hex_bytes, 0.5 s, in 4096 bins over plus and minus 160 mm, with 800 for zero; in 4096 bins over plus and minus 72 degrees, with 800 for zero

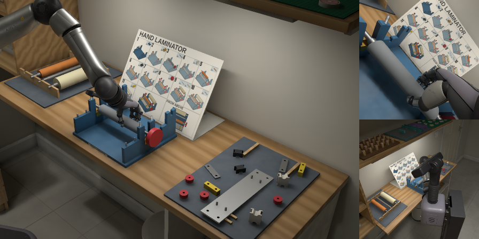R -159 836 1290, -2 100 1, 65 0 76, 30, tips 14 18 105, 18 60 105, 3 61 105, -11 61 102. Base. Camera 1779, 1 54 84, 100 -2 0

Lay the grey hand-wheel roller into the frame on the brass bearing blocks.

7DF7F48737FE815800CF6800800800800800800800800800800800800800800800
